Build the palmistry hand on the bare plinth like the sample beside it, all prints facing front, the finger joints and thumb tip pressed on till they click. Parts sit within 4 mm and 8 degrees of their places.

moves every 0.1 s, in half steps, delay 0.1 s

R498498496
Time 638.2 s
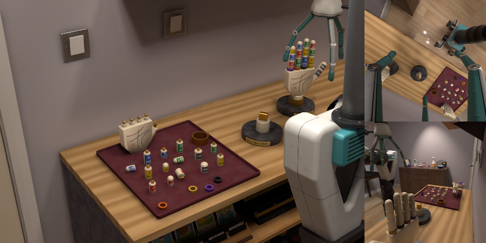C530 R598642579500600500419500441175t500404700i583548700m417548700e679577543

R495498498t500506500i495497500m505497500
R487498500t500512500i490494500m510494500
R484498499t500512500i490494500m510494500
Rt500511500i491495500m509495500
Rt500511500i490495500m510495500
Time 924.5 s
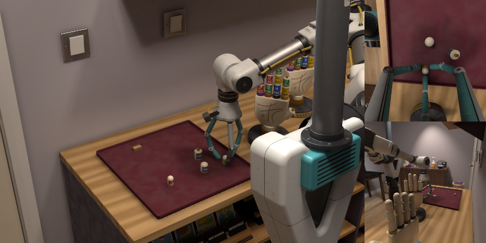C530 R532714565500600500484500599029t500479699i518511699m482511699e618608566

R501498497
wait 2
Rt500504500i496497500m504498500
Rt500510500i492495500m509495500
Rt500503499i494497498m505497499
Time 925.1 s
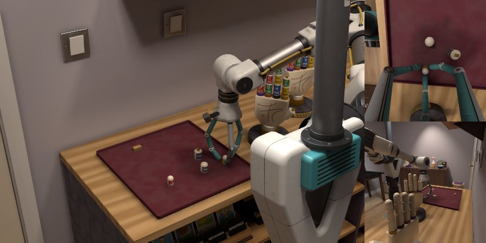C530 R532714565500600500484500599024t500482699i516509699m484510699e618608566

Rt500500501i499500500m500500501
Rt500504499i495497498m504497498
Rt500512497i486492495m514492495
Rt500519493i478487490m523487490
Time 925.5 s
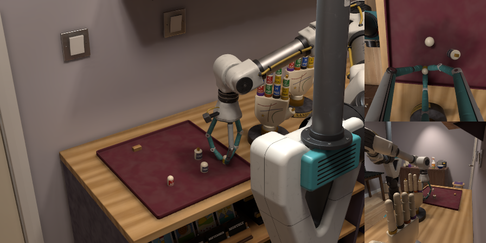C530 R532714565500600500484500599015t500486699i512507699m488507699e618608566

Rt500518493i477487490m523487490
hold
hold
R499476498
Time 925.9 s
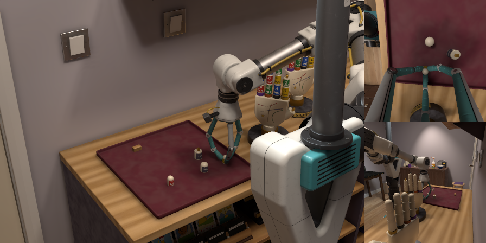C530 R532714565500600500484500599012t500488698i510507698m489507699e618608566

R503450501
R510416511500498500500
R519394524500496500500
R532384542500494500500e553470476
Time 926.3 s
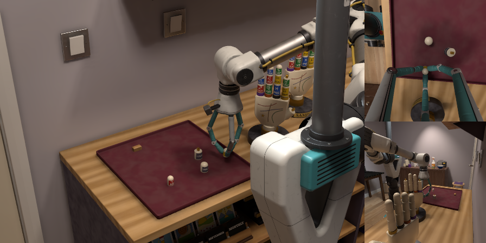C530 R533707566500600500483500599012t500488698i510507698m489507699e620606565

R540382554500494500500e558472473
R546382562500494500500e556474473
R548382565499492498500
R549382567499492498500
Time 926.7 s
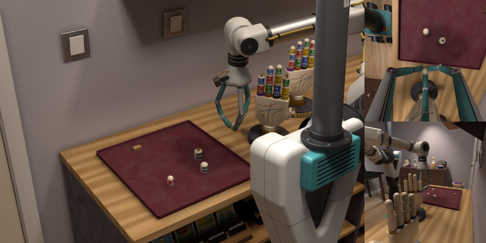C530 R539688575499600500480500598012t500488698i510507698m489507699e629601561

R551382566499492498500
R551382566502492499500
R550384565502492499500e521480483
R551386566501492497500e513476485
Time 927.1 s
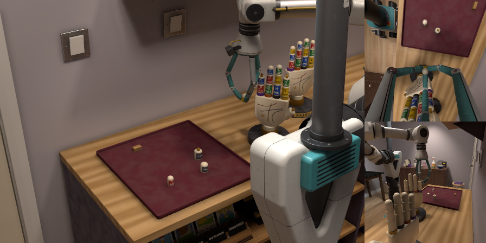C530 R548670586499600500475500597012t500488698i510507698m489507699e635599558

R552390570499492498500e507478488
R555400575e503484492
R556416577500494500500e502490495
R548450565502494499500
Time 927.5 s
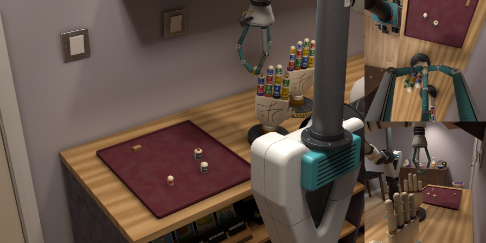C530 R556653598499600499472501596012t500488698i510507698m489507699e637595555

R536482547
R521500525
R510504511
hold
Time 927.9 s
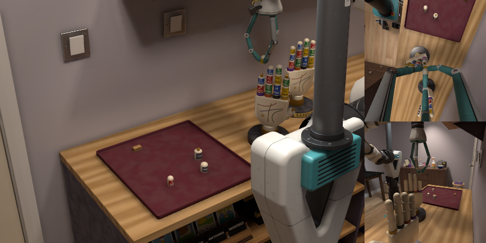C530 R562649605500600499469501595012t500488698i510507698m489507699e637595555

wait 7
R500496496
hold
hold
hold
R496510487502494499500t500516495i478486490m523487490
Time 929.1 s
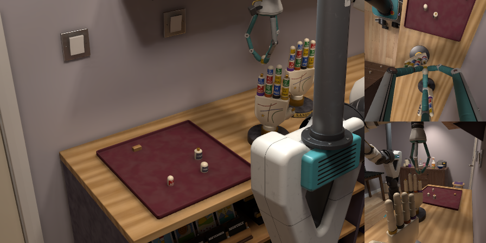C530 R563650606500600500469500595012t500488698i510507698m489507699e637595555

R492524479502490499500
R491534478502490499500
R495536485
R496532493
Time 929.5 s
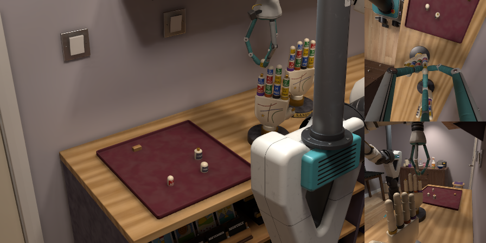C530 R562653604500600500466500594012t500487699i510506698m489507698e638597555

R500526496
R500524496
R500524496
R498528496
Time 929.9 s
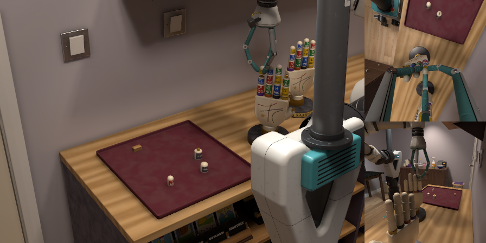C530 R561658603500600501465500594012t500488699i510506698m489507698e639599556

R499534498t500516494i477489490m522486490
R499530498i476490490m521484490
R501526497
R501514497t500517494i478489491m521485490
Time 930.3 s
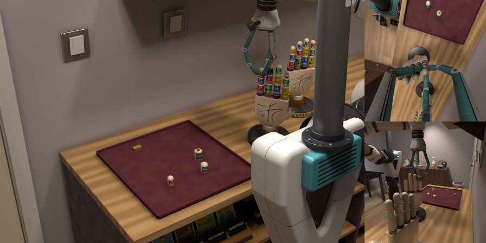C530 R561660603500600501465499594012t500488698i511505698m490509698e640600556

R501506497e504502498
R501500497e501496497
R501496497
R501496497
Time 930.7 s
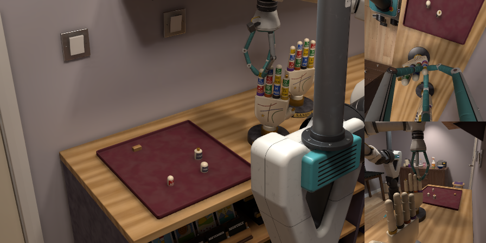C530 R561660603500600501465499594012t500488698i511505698m490509698e640600556

hold
hold
hold
hold
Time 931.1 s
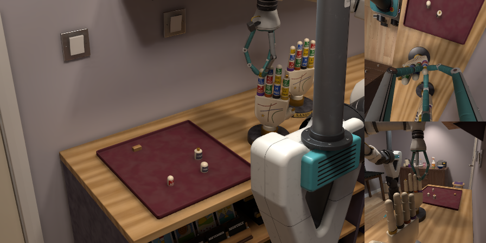C530 R561660603500600501465499594012t500488698i511505698m490509698e640599556

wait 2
Rt500509497i488494496m511492496
Rt500499500i500500501m500500501
Ri501500500m499500500
Rt500498500i501501500m499500500
Rt500498500i501501499m499501499
Rt500498500i502501500m498501500
Rt500498500
Ri502501500
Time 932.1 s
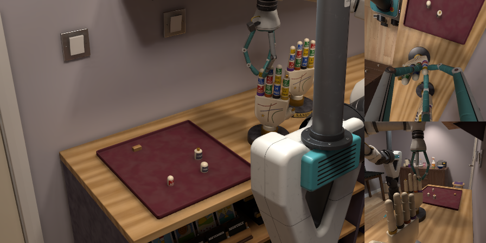C530 R561660603500600501465500594019t500484699i514507698m487511699e640599556

R500484496t500498500i502502500m498499500
R497462495t500498501i502502501m497499501
R488448486500494500500t500498501i502502501m497499500
R475450472500484500500
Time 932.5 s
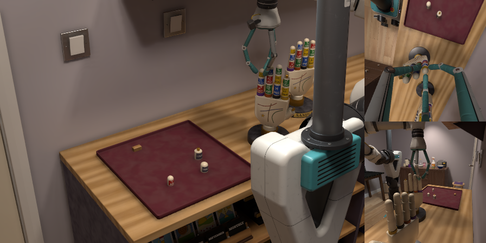C530 R561657603500600501465500594024t500481699i516508699m484510699e639599556

R455470455500472500500t500499500i501501500m499500500
R441496440500462500500e476486505
R430516430500454500500e470488508
R424530424500452500500
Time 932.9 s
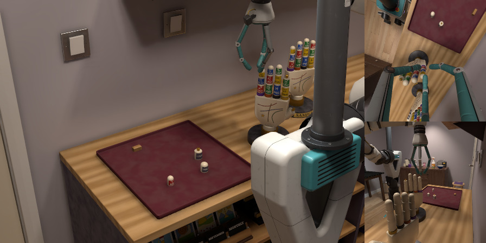C530 R554653597500600501451500587027t500480699i517510699m483510699e636596556

R423536425500450500500
R423542425500450500500
R425546425498450501500
R425550425498450501500e456502515
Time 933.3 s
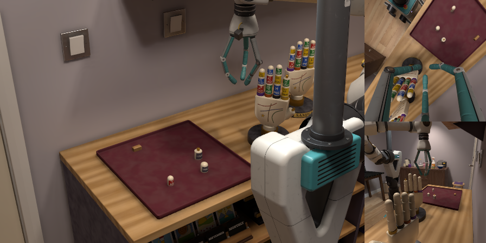C530 R542660585501600501429500570027t500480699i517510699m483510699e630594558

R428552426498450501500
R429554428500452500500
R429554428500452500500
R429556428500450500500e439508517
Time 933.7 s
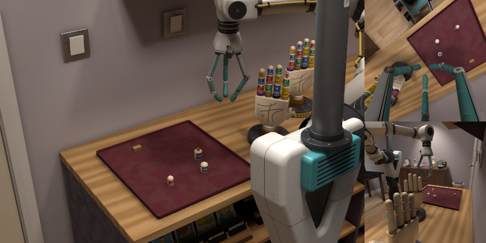C530 R530668574501600501413500549027t500480699i517510699m483510699e622594560

R429556428498450501500e436510516
R429556428498450501500e434512515
R429554428499452503500e431516514
R429556428498450501500e428518513
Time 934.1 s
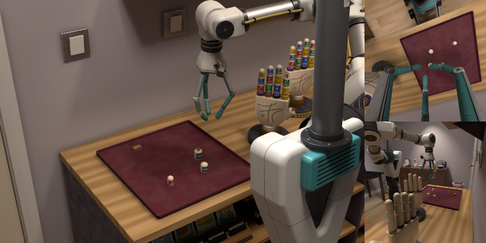C530 R519677563501600500403501523027t500480699i517510699m483510699e611595563

R429554428501450502500e425518510
R429554428500450500500e419522509
R428556426500450500500e416524506
R429556428498452501500e417526503
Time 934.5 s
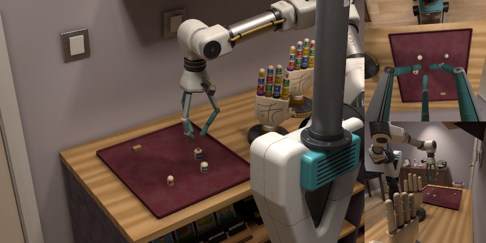C530 R507687553501600501400501496027t500480699i517510699m483510699e598597565

R427556429499452503500
R430556430499452503500
R438556437501456502500
R455556453500468500500
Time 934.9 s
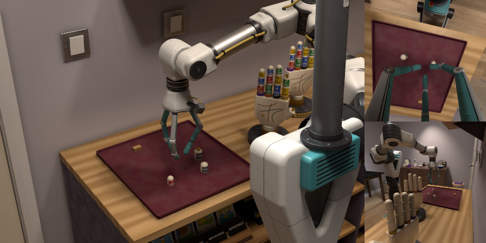C530 R495696542500600500405500469027t500480699i517510699m483510699e583601565

R472546471500482500500
hold
R496512493
hold
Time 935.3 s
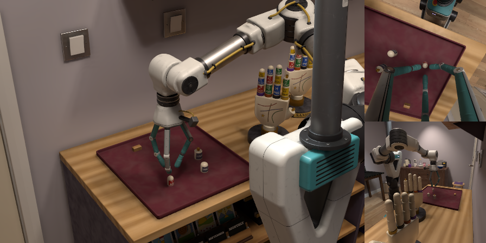C530 R491703537500600500409500459027t500480699i517510699m483510699e575606565

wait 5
R500498500
hold
hold
hold
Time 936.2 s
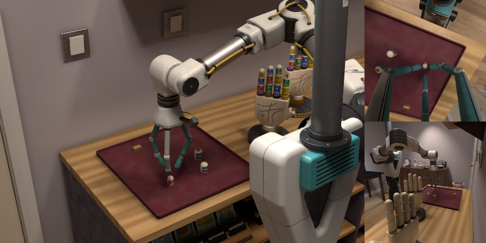C530 R491703537500600500409500459027t500480699i517510699m483510699e575606565

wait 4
R499514498t500498500i501501500m499501500
R499530498e497514504
R499544498t500499500e490520503
R498548496
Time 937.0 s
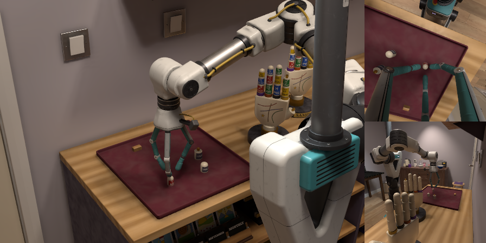C530 R491706538500600500409500459029t500478699i518510699m482511699e575607565

R500542496
R501534497
R501520497
hold
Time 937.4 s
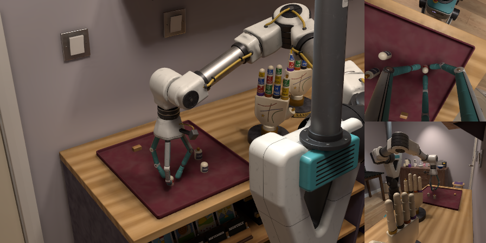C530 R491713538500600500409500459030t500479699i518510699m482511700e573610565

hold
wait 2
Rt500505500i496498500m505497500
Rt500510500i491495500m509495500
Rt500505499i494496498m506496498
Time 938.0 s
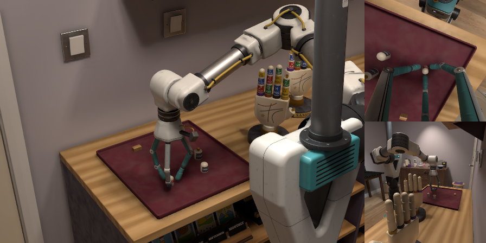C530 R491714538500600500409500459028t500480699i518510699m483510699e573611566

Rt500501500i499500500m501499500
Rt500504498i495497498m505497498
Rt500512496i486492495m515492495
Rt500519493i477487490m523487490
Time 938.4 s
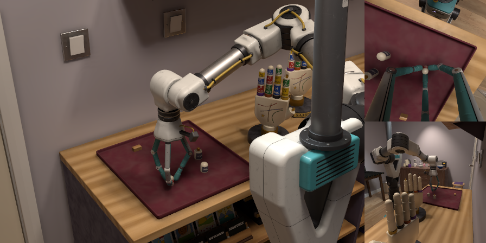C530 R491714538500600500409500459016t500485699i513507699m488507699e573611566

Rt500518494i477487490m524486490
Ri477487490
Rm523486489
hold
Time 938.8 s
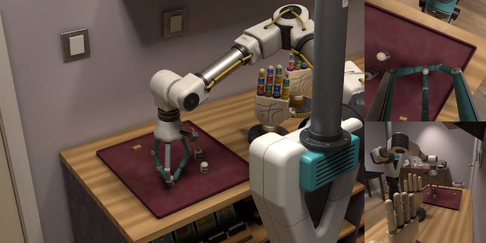C530 R491714538500600500409500459012t500488698i511506698m490507699e573611566

hold
R501476497
R504450500
R520422513500506500500
R543406528500514500500
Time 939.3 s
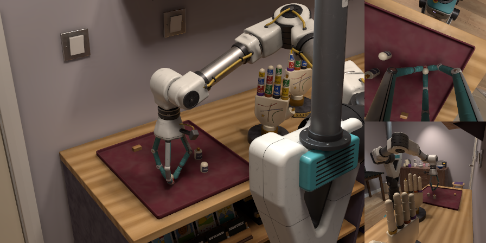C530 R491711538500600500409500459012t500488698i511506698m490507699e574610565

R567406545500522500500e594452505
R583410555500528500500e609456504
R593414561500530500500e619464501
R596418564500532500500e623470497
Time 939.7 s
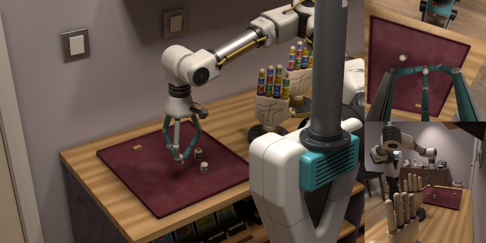C530 R500697544500600500405500468012t500488698i511506698m490507699e586602566

R597418566499532498500
R599420565499532498500
R598420563499532498500i476488489m522485489
R599420565501532497500
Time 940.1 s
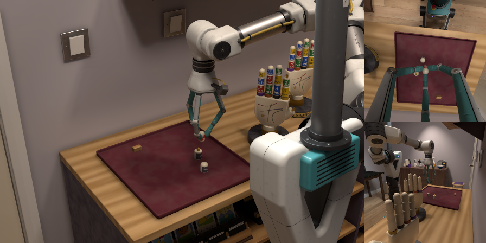C530 R515684554499600500401499485012t500488698i511507698m490506699e606598565

R597420566501532497500e605494477
R597418566501532497500i477486490m524487489e597496474
R596418564502532499500e591500473
R597418566502532499500e587506473
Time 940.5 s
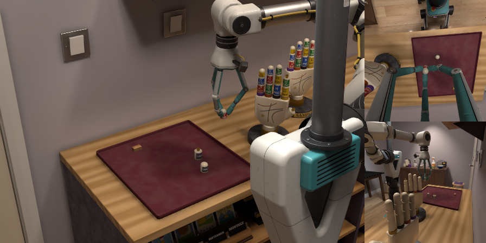C530 R531672565499600500400499503012t500488698i510507698m489506699e623597561

R597420566500532500500e582506471
R597420566499534498500e572510473
R600426567499534498500e565512474
R603430568501532497500
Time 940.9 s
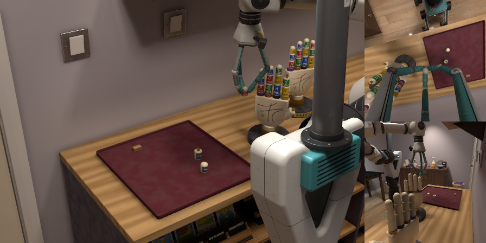C530 R547659576499600500402499521012t500488698i511507699m489506699e637598556

R606438570501532497500
R609444571501532497500
R607452572502532499500
R603462568502530499500
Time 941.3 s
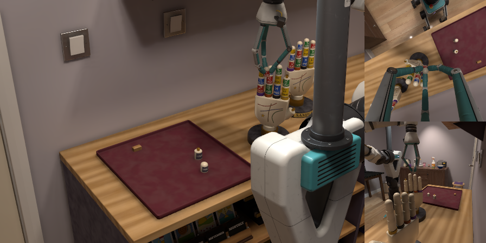C530 R564649587499600499408500538012t500488698i511507699m489506699e646601553

R582484553501524497500e533520486
R558504536501516497500
R529512519
hold
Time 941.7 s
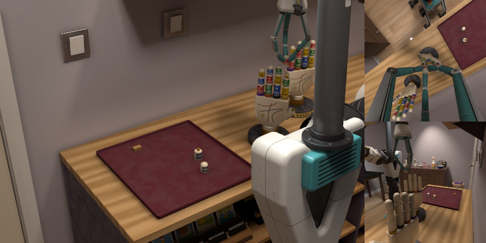C530 R579646597499600500414500551012t500488698i511507699m489506699e652604550

Rt500516495m525488489
hold
hold
hold
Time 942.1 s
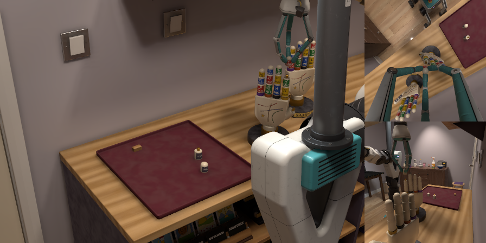C530 R580647598500600500415500552012t500488698i511507699m490506699e652605550

hold
hold
R497496495
hold
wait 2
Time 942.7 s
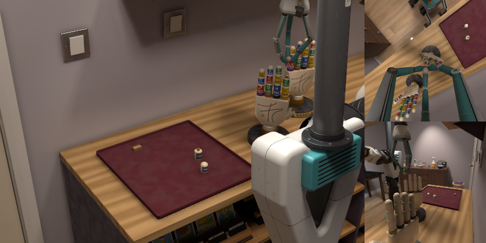C530 R580647598500600500415500552012t500488698i511507699m490506699e652605550

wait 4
R500498496500514500500
R500498496501528502500
R499500494501540502500
R499500494501546502500
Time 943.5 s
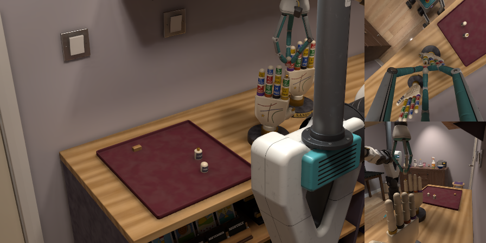C530 R580647598500600500419500559012t500488698i511507699m490506699e652605550

R498500492500548500500
R498500492500548500500
R498500492500548500500
R499500494500548500500t500515495i476485489
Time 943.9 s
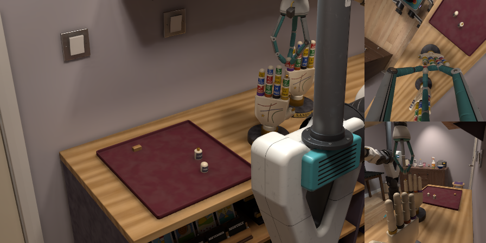C530 R580647597500600500438500578012t500488698i511507699m490506699e653605550

R499500494500548500500e504498496
R499500494501548502500
R499500494501548502500
R499500494501548502500
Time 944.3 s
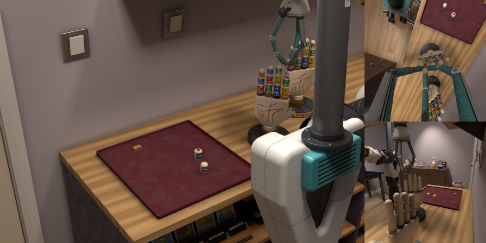C530 R580648597499600500460499592012t500488698i511506699m490506699e653605549

R499506494498544501500
R498514492498538501500
R498522492500524500500
R501526493
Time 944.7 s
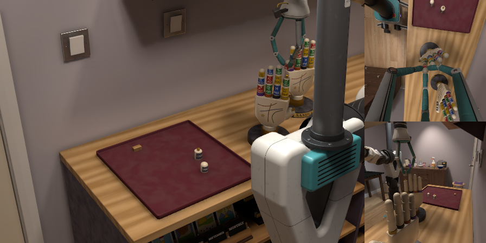C530 R580650596499600500483500599012t500488698i511506699m490506699e654605549

R500526496
R500522496500502500500i476487489
hold
R498508496
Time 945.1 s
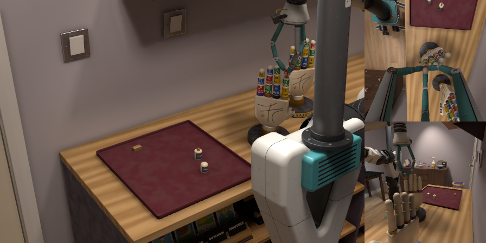C530 R580654596499600501487499599011t500488699i511506698m490506699e655608549

hold
hold
R499502498
hold
hold
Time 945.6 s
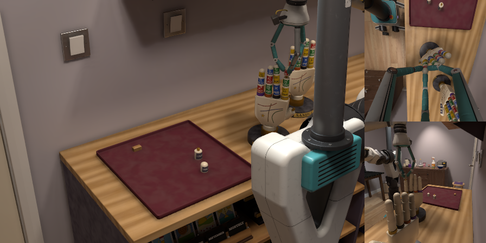C530 R580654596499600501487499599011t500488699i511506698m490506699e655608549

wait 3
R499504498500506500500
R499506498500514500500
R499514498
R499522498
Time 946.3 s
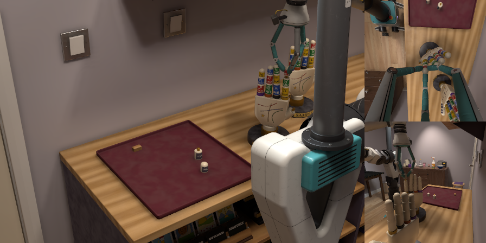C530 R580654596498600501490499599011t500488699i511506698m490506699e655608549

R499530498499504498500e504510500
R499536498i477489490m524488489e506512499
R499536498t500518493i478488491m522487490e506512499
Re506512499
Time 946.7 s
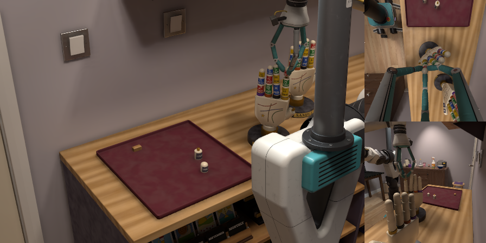C530 R580655596498600502494498600011t500487699i511505697m490505698e656608549

R500528500
R501522502
R501516502
R502512499
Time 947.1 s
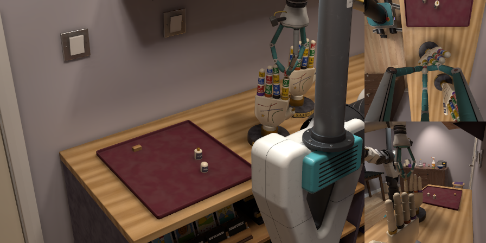C530 R579655596498600502494498600011t500487698i511505697m490505697e656608549

R502512499
R501512497
hold
hold
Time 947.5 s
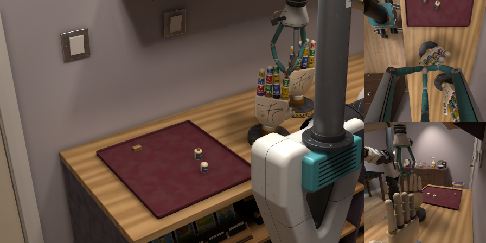C530 R580655596499600501494499600011t500487698i511505697m490505698e656608549

hold
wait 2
R499504498
R499496498
R499490498
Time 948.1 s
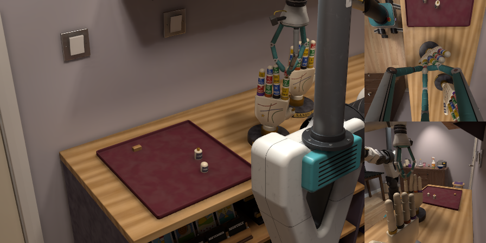C530 R580655596499600501494499600011t500487698i511506698m490505698e656608549

R501482497
R500468496
R500454496
R498448496
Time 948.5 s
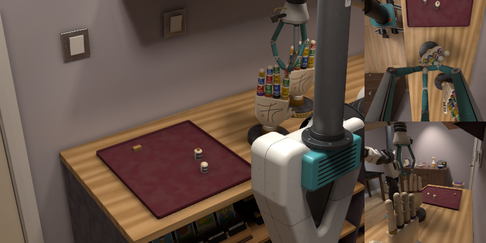C530 R580652596499600500494499600012t500488698i511506698m490506698e655607549

R499452498
R499464498
hold
Ri477486490m523487490
